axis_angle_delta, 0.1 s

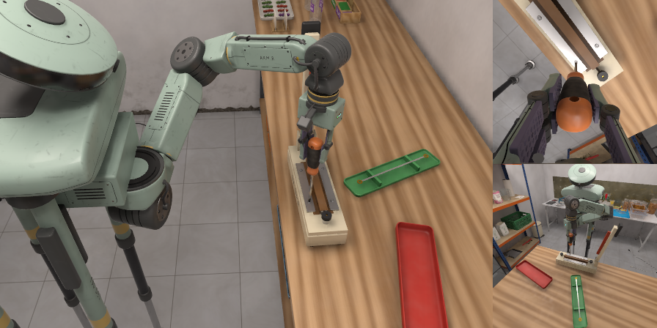R 623 84 234, -1 -1 -100, 80 -61 0, 31. Base. Camera 443 -657 889, 2 73 -68, 100 -4 -1

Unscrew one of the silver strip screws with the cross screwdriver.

position: -0.1 0.0 -0.1; rotation: 0.02 -0.02 1.00 28.0; gripper: 2.2
base: 0.0 0.0 0.0
